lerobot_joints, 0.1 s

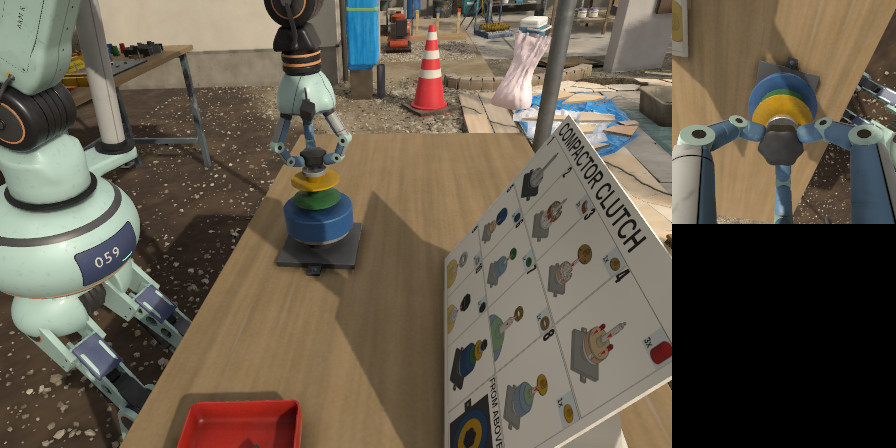R joints -13 20 90 -3 60 -166, 490 115 174, 0 0 -100, -100 0 0, 36, tips 0 -29 133, 22 11 133, -22 11 132. Torso joints 216. Base. Camera 837 -500 480, -38 76 -52, 91 42 -6
{"j1.pos": -13.2, "j2.pos": 19.9, "j3.pos": 90.2, "j4.pos": -2.6, "j5.pos": 59.8, "j6.pos": -165.9, "grip.pos": 25, "thumb_x.pos": 0.0, "thumb_y.pos": -29.5, "thumb_z.pos": 132.9, "index_x.pos": 21.6, "index_y.pos": 11.1, "index_z.pos": 132.6, "middle_x.pos": -21.6, "middle_y.pos": 11.4, "middle_z.pos": 132.0, "t1.pos": 215.6, "forward.pos": 0.0, "left.pos": 0.0, "turn_left.pos": 0.0}

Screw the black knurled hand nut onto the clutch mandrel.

{"j1.pos": -13.2, "j2.pos": 20.3, "j3.pos": 90.5, "j4.pos": -2.6, "j5.pos": 59.1, "j6.pos": -165.9, "grip.pos": 15, "thumb_x.pos": 0.0, "thumb_y.pos": -21.7, "thumb_z.pos": 129.8, "index_x.pos": 9.3, "index_y.pos": 5.8, "index_z.pos": 126.8, "middle_x.pos": -8.7, "middle_y.pos": 5.0, "middle_z.pos": 124.5, "t1.pos": 215.6, "forward.pos": 0.0, "left.pos": 0.0, "turn_left.pos": 0.0}
